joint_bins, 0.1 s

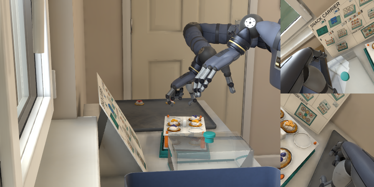R joints 92 32 -100 117 50 -84 97, 512 -76 890, 0 0 -100, 99 -11 0, 36, tips 15 12 111, 16 82 113, 6 43 74, -10 41 64, -22 39 59. L joints 94 69 -73 111 74 -81 42, 534 320 1051, 0 0 -100, -100 0 0, 96, tips 15 12 123, 21 -106 124, 4 -106 125, -13 -107 122, -28 -104 102. Torso joints 628. Base. Camera 1060 1617 1411, -21 -94 -26, -98 22 0

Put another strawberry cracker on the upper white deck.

126 142 127 130 124 135 120 96 128 128 128 128 128 128 128 128 128 128 128 128 128 128 128 126 129 127 129 127 130 129 255 128 128 128 128 128 128 128 128 128 128 128 128 128 128 128 132 128 128 128
